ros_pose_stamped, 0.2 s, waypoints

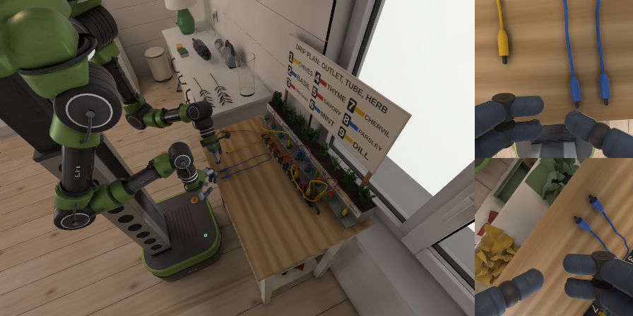R 280 -210 841, 50 22 -84, 56 66 50, 16, tips 0 -17 129, 12 16 130, -12 16 130. L 352 -74 834, 16 4 -99, -19 -98 -6, 17, tips 0 18 130, 12 -17 130, -12 -17 130. Base. Camera 244 -739 1608, 18 62 -77, 92 -38 -9
right_pose: {position: {x: 0.2797, y: -0.2100, z: 0.8407}, orientation: {x: 0.358, y: 0.890, z: 0.202, w: 0.197}}
right_gripper: {position: 0.0160}
right_thumb: {thumb_x: 0.0000, thumb_y: -0.0172, thumb_z: 0.1292}
right_index: {index_x: 0.0115, index_y: 0.0160, index_z: 0.1304}
right_middle: {middle_x: -0.0115, middle_y: 0.0157, middle_z: 0.1303}
left_pose: {position: {x: 0.3524, y: -0.0742, z: 0.8343}, orientation: {x: -0.992, y: 0.096, z: -0.076, w: 0.025}}
left_gripper: {position: 0.0175}
left_thumb: {thumb_x: 0.0000, thumb_y: 0.0177, thumb_z: 0.1295}
left_index: {index_x: 0.0115, index_y: -0.0168, index_z: 0.1304}
left_middle: {middle_x: -0.0115, middle_y: -0.0168, middle_z: 0.1304}
base: {forward: 0.0000, left: 0.0000, turn_left: 0.000}

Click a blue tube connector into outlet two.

right_pose: {position: {x: 0.2711, y: -0.2101, z: 0.8402}, orientation: {x: 0.323, y: 0.911, z: 0.183, w: 0.178}}
right_gripper: {position: 0.0172}
right_thumb: {thumb_x: 0.0000, thumb_y: -0.0173, thumb_z: 0.1291}
right_index: {index_x: 0.0115, index_y: 0.0164, index_z: 0.1304}
right_middle: {middle_x: -0.0115, middle_y: 0.0163, middle_z: 0.1303}
left_pose: {position: {x: 0.3533, y: -0.0982, z: 0.8231}, orientation: {x: -1.000, y: 0.003, z: 0.017, w: 0.003}}
left_gripper: {position: 0.0176}
left_thumb: {thumb_x: 0.0000, thumb_y: 0.0180, thumb_z: 0.1290}
left_index: {index_x: 0.0115, index_y: -0.0169, index_z: 0.1303}
left_middle: {middle_x: -0.0115, middle_y: -0.0169, middle_z: 0.1303}
base: {forward: 0.0000, left: -0.0002, turn_left: 0.000}
